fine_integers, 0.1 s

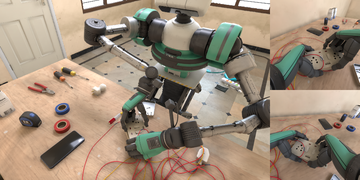R 474 54 46, 27 42 -87, 81 -59 -3, 47, tips 15 3 124, 15 87 123, 6 44 70, -10 40 62, -21 39 56. L 505 96 26, -29 -48 -83, -84 54 -1, 69, tips 18 -4 124, 21 -87 125, 4 -88 125, -12 -88 122, -28 -90 109. Camera 804 295 562, -62 -47 -63, -61 79 1
47357,5427,4650,-25079,-12589,-6469,4712,1462,337,12411,1477,8707,12265,638,4391,7019,-986,4013,6214,-2073,3942,5617,50482,9640,2564,12426,-22766,4028,6886,1772,-365,12444,2111,-8732,12536,416,-8771,12507,-1223,-8824,12166,-2818,-9032,10890

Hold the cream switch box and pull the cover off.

47344,5533,5019,-25047,-12592,-6588,3124,1742,3273,11847,1710,6158,11589,637,4389,6805,-986,4013,5914,-2073,3942,5417,50429,9700,2280,12449,-22648,3915,5430,1918,-5500,11233,2017,-5533,12031,435,-7070,12214,-1221,-8217,12163,-2758,-8831,10957
